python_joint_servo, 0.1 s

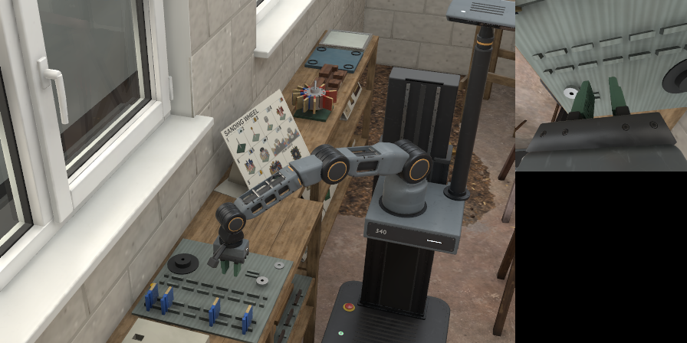R joints 45 70 42 0 68 135, 510 -446 89, 1 -1 -100, 0 -100 1, 27. Torso joints 489. Base. Camera 2015 131 1437, -81 -27 -53, -31 95 0
arm.servo_j([0.782, 1.217, 0.733, 0.001, 1.182, 2.361])
arm.gripper.move(0.027)
torso.move(0.489)
base.move(0.000, 0.000, 0.000)

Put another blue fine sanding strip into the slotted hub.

arm.servo_j([0.783, 1.215, 0.738, 0.002, 1.180, 2.360])
base.move(0.050, 0.000, 0.001)
